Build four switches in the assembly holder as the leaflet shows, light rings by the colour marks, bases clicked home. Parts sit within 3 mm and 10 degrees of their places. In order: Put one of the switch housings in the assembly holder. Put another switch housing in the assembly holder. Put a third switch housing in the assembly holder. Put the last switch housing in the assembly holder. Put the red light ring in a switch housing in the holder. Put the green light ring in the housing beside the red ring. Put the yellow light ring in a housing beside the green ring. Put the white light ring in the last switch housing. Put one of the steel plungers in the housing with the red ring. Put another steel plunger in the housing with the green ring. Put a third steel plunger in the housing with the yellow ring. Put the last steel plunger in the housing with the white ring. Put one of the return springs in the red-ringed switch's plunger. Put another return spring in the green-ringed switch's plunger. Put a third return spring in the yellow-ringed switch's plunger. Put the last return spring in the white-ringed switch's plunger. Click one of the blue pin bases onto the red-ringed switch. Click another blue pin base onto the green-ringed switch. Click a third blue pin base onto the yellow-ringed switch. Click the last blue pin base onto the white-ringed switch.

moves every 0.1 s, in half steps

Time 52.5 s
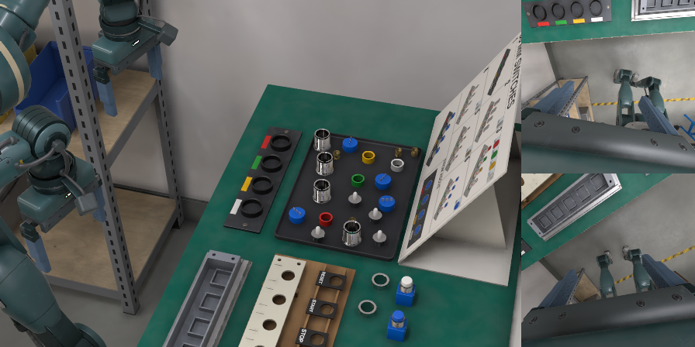C544 R422745469500600500445500416110e367700418 L437734546500600500445500416110e410687615

hold
B500501500
B502504500
B504509500
B506514500
B507518500
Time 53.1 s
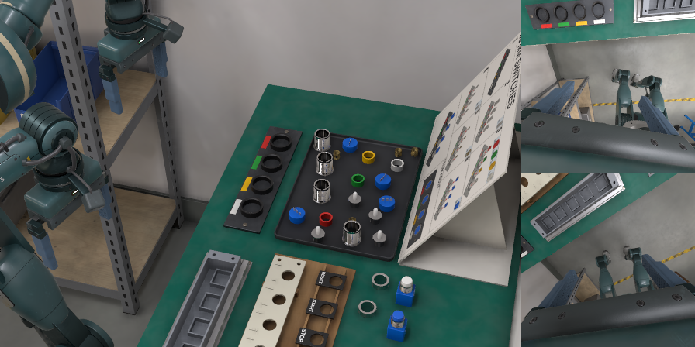C544 R425745471500600500445500416110e370700420 L440734548500600500445500416110e413687618

B508522500
B510525500
B512528500
B513531500
B513534500
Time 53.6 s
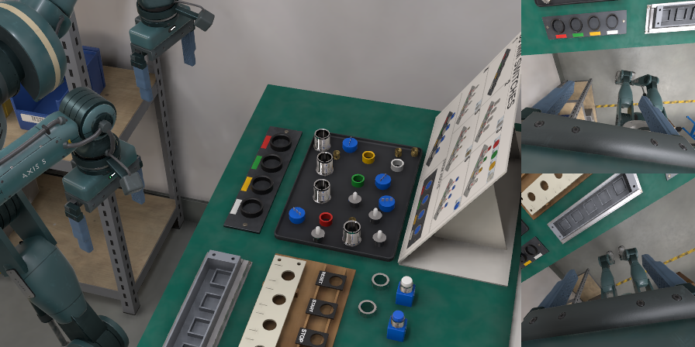C544 R437745480500600500445500416110e383700428 L453734556500600500445500416110e426687626

B514535500
B515536500
B515537500
B515538500
B515537500
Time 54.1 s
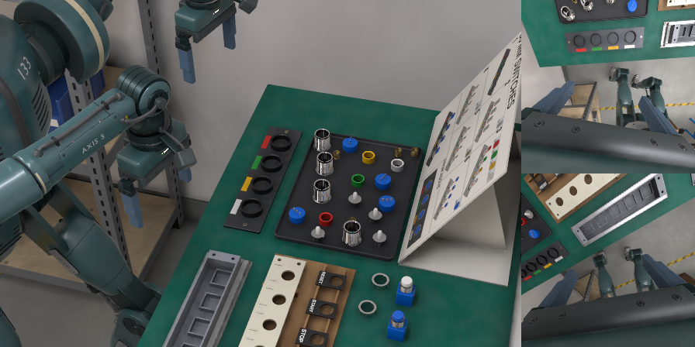C544 R455745492500600500445500416110e400700441 L471734569500600500445500416110e444687639

B515536500
B514535501
B513533501
B512531500
B511528500
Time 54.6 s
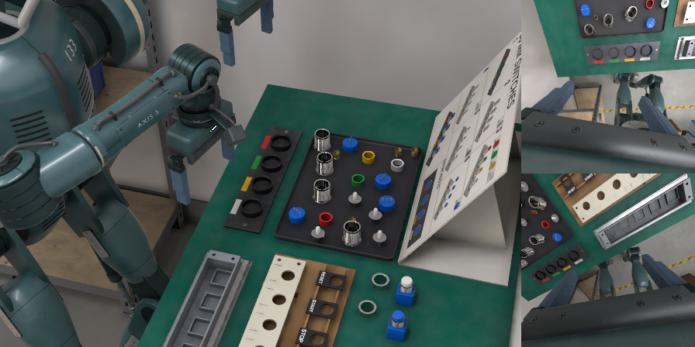C544 R472745504499600500445500416110e417700452 L487734581500600500445500416110e460687650

B510524500
B509520500
B507517500
B505513500
B503509500
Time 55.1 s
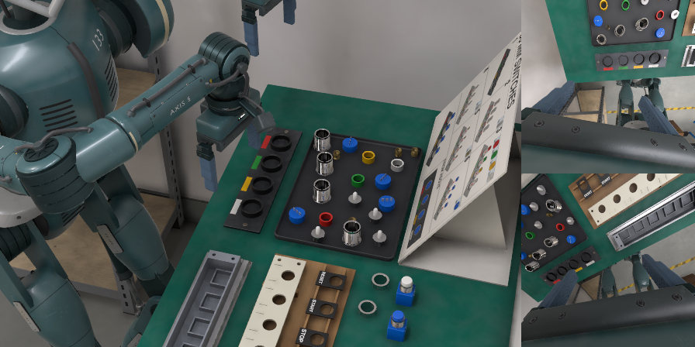C544 R481745510499600500445500416110e427700459 L497734587500600500445500416110e470687657

hold
hold
hold
hold
hold
hold
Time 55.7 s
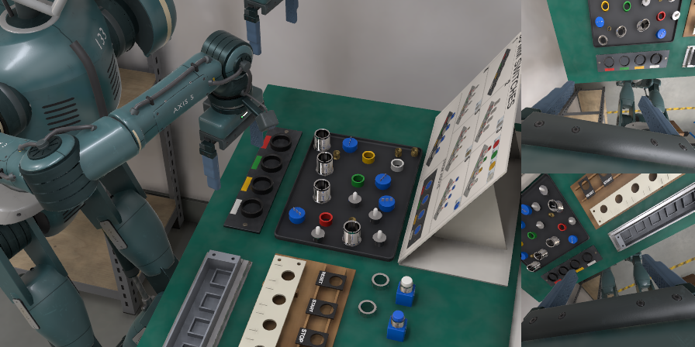C544 R482745511500600500445500416110e427700459 L497734588500600500445500416110e470687657

L505502504500498500500
L515508513498496499500
L527518524496492499500
L536528531493490499500
L541540535493490499500
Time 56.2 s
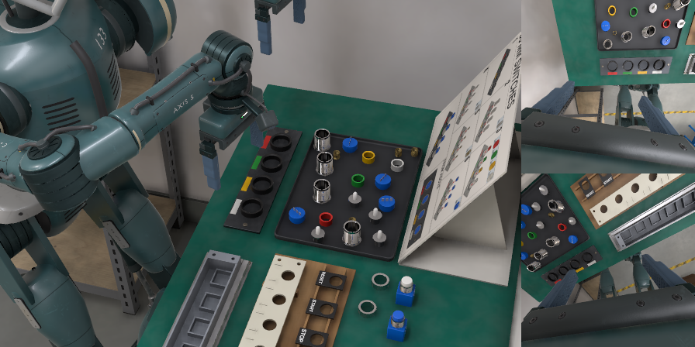C544 R482745511500600500445500416110e427700459 L503738592501600497450497413110e471695661

L545554534494490500500
L544566525496492502500e521590513
L541574514499496502500e530594499
L537580497502500501500e536598489
Re498500499 L531578482503504503500e539594476
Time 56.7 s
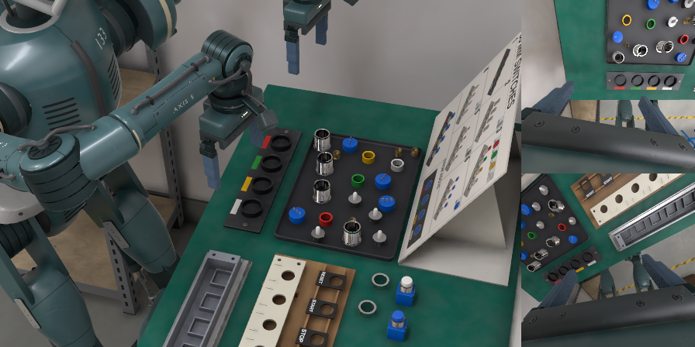C544 R482745511500600500445500416110e427700459 L514756597499600493454494411110e478720663

L525574471504506501500e541586464
L520560462507510498500e541570459
L516550461507510498500e537552458
L513536464505510497500e530536462
L508524472503508497500
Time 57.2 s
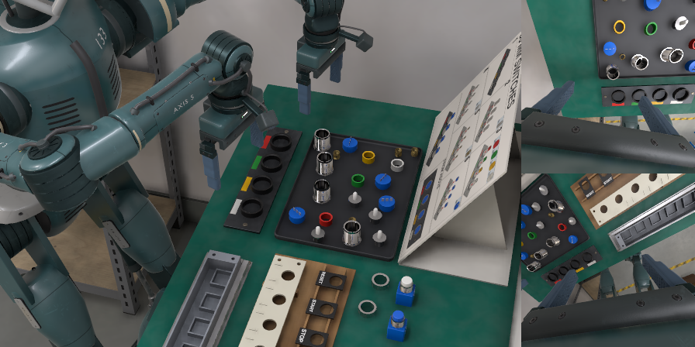C544 R482745511500600500445500416110e427700459 L519772587499600499447499415110e488737653

L503512484501504498500
hold
hold
R498500499 L500502500501500498460
R492500491 L501514496500500497460
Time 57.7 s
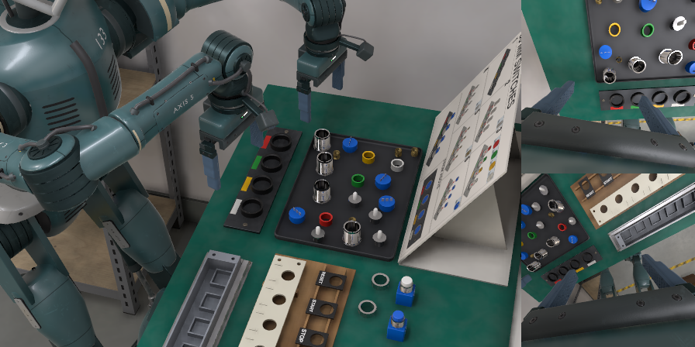C544 R482745511500600500445500416110e427700459 L520773585500600500446500416110e489740651

R481500479 L501526493498500499460
R466500460 L501532496498500499500
R452500442 L501532498
R441500428 L500532500
R435500422 L498532499500500500460
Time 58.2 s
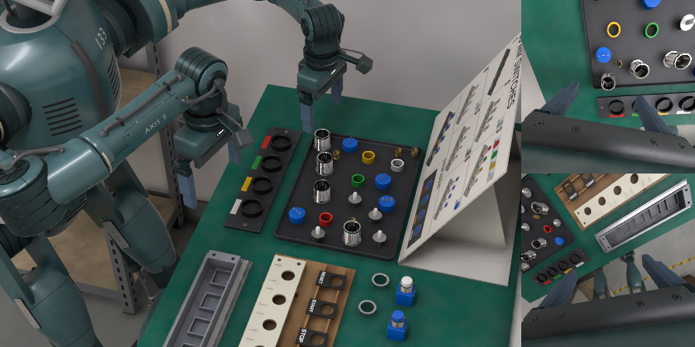C544 R471745499500600500445500416110e416701447 L520782584501600499446500416091e488741652

R433500421e419506441 L500532500500500500460
R433500421e415506448 L500532500500500500460
R432500423e413512454 L499532502500500500468
R433500421e411516460 L500532500
R435500422e410514467 L500530500
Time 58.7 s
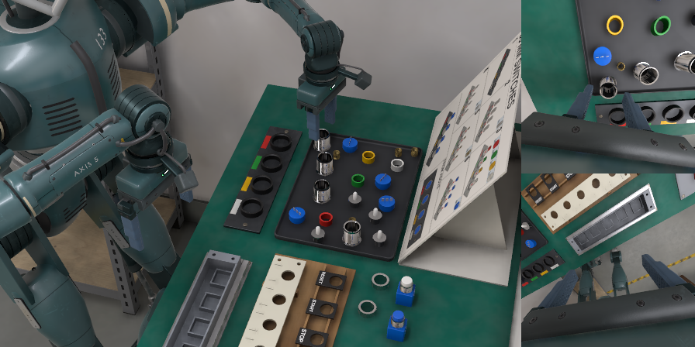C544 R455745479500600500445500416110e393705433 L520790584501600499446500416051e487743653

R435500422 L500526500
R438500428 L500520500
R446502434 L500516500500500500485
R461502453 L500510500
R477500472 L500502500
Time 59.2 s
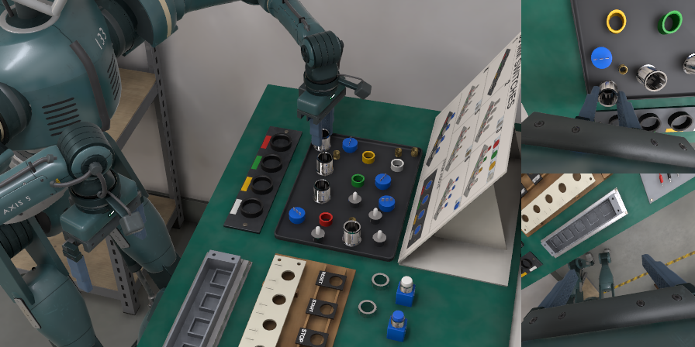C544 R438745459500600500445500416110e371710429 L520796584501600499446500416030e487744652

R491498486 L497488500
L494472500
R500500500 L480468501
L465472501
L446484504
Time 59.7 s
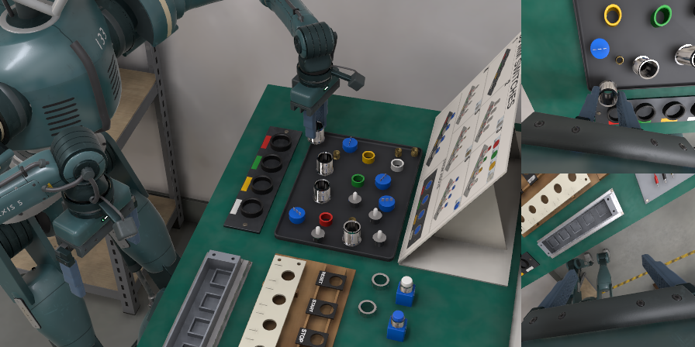C544 R437745457500600500445500416110e369710429 L516790585501600499446500416029e486741654

L435494505
L434500503
L441502504
L458506503
L473508501
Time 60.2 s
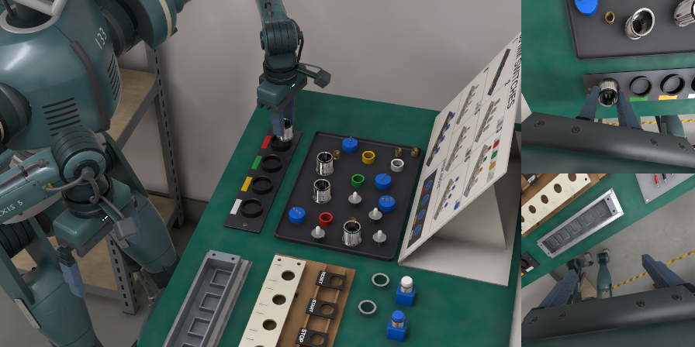C544 R437745457500600500445500416110e370710429 L500790586502600499446500416029e482733659

L487506499
hold
hold
L502502501
L503504500
L504508501
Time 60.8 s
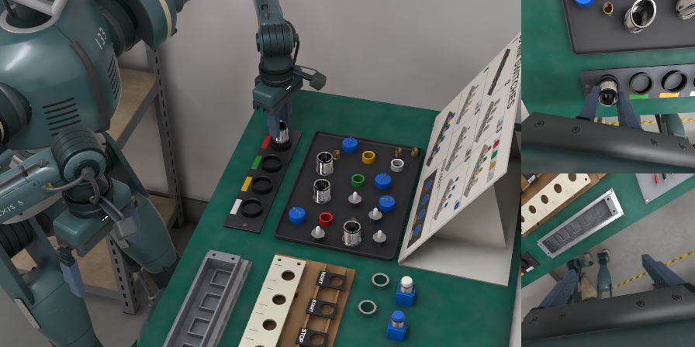C544 R437745457500600500445500416110e370710429 L499791586501600499446500416029e482733660

L503510500
L500508500
L500508500
L500508500
L500510500
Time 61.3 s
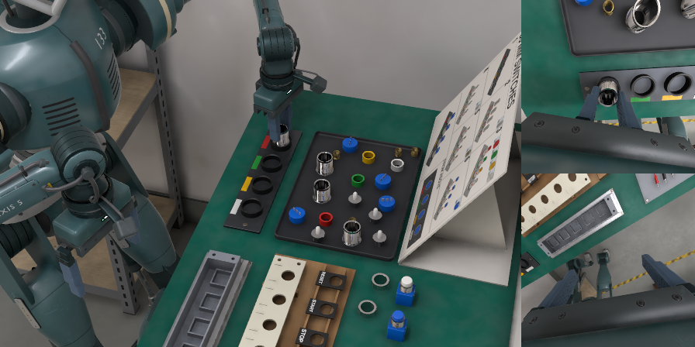C544 R437745457500600500445500416110e370710429 L499793586501600500446500416029e482734659

R500500500 L500510500
L500508500
L500508500
hold
hold
L500500500
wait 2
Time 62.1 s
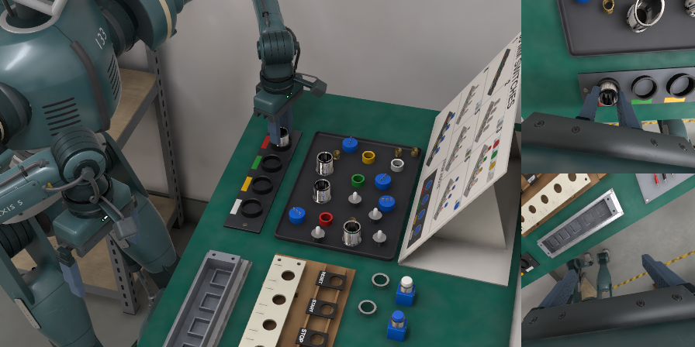C544 R437745457500600500445500416110e369710429 L499795586501600499446500416029e482735659

hold
L500500500500500500510
L500500500500500500507
hold
hold
L500496500
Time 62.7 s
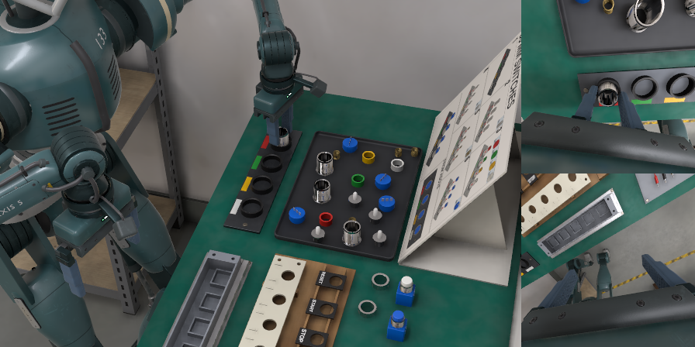C544 R437745457500600500445500416110e369710429 L499795586501600499446500416036e482735659

L500482500
L501472498503500500504
L504468498
L511474491500500500500
L527486478
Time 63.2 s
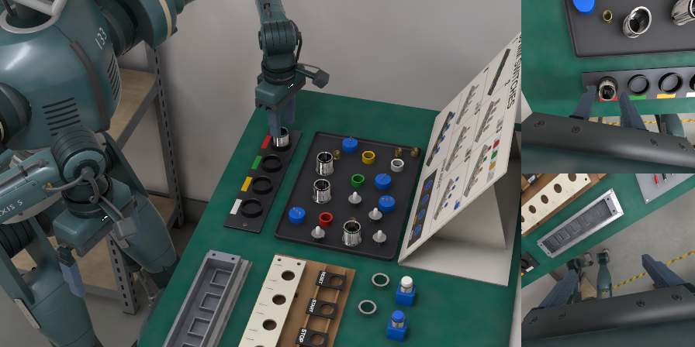C544 R437745457500600500445500416110e369710429 L501788584502600500446501416040e483735658

L543496463
L559500448500498500500
L567502441
L565502443
L556502451500500500500e533518441
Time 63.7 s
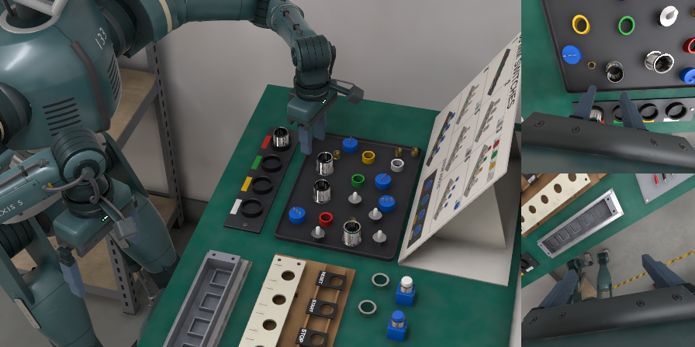C544 R437745457500600500445500416110e369710429 L517788570501600500446501416040e493751641

L539504465e524500463
L521504481e513496482
L509504492
hold
hold
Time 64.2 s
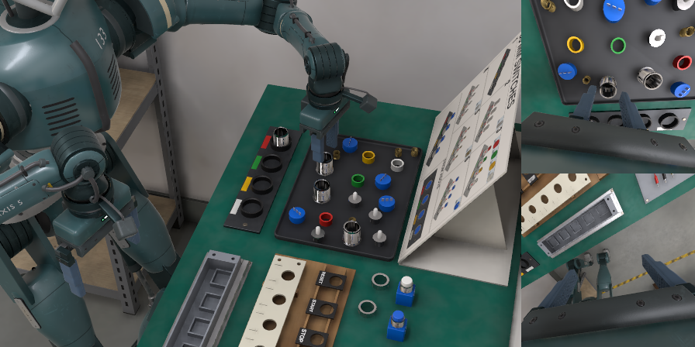C544 R437745457500600500445500416110e369710429 L521789566501600500446501416040e496751635

L500508500
L500518500
L500526500
L500526500
L500520500
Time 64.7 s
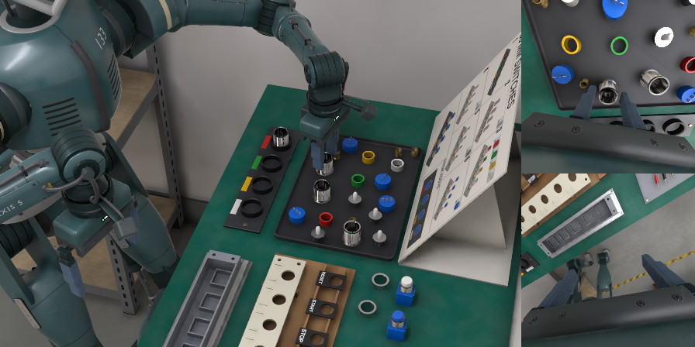C544 R437745457500600500445500416110e369710429 L521794566501600500446501416040e495753636

L500514500
L500508500
hold
hold
L500500500500500500486
hold
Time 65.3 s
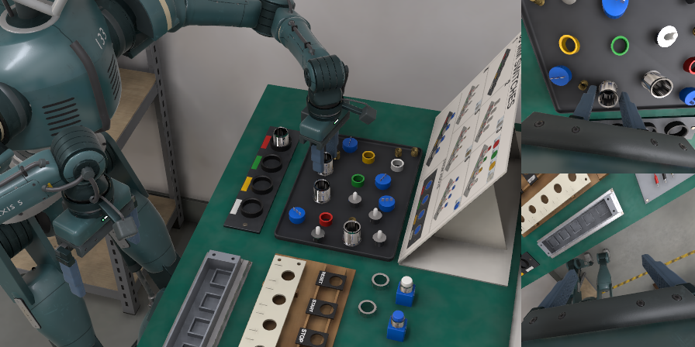C544 R437745457500600500445500416110e369710429 L521796566501600500446501416035e495753636

hold
hold
L499492502
L497478500
L490468502
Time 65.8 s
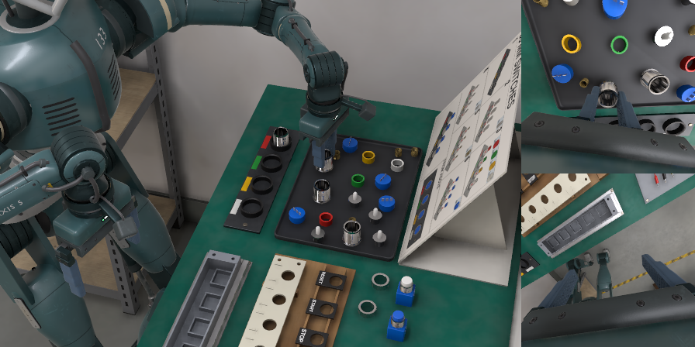C544 R437745457500600500445500416110e369710429 L521793566501600500446501416029e495753636

L477468502
L462478504
L447492507
L436500510
L427500511
